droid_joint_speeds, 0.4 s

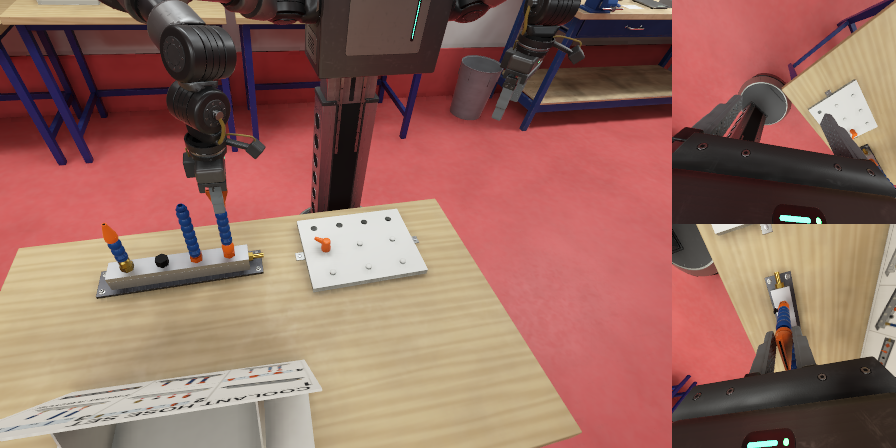R joints 118 56 -128 97 -74 13 40, 499 -473 214, 0 0 -100, 100 -4 0, 24. L joints 138 26 -125 125 -57 29 -139, 430 197 337, 0 0 -100, 60 -80 0, 110. Torso joints 775. Base. Camera 1070 -437 729, -65 25 -72, 28 96 8

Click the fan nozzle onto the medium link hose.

[-0.02, 0.00, 0.00, -0.01, 0.01, -0.01, -0.01, 1.00, 0.00, -0.01, 0.00, -0.01, 0.00, 0.00, 0.00, 0.00, 0.000, 0.000, 0.000, 0.000]
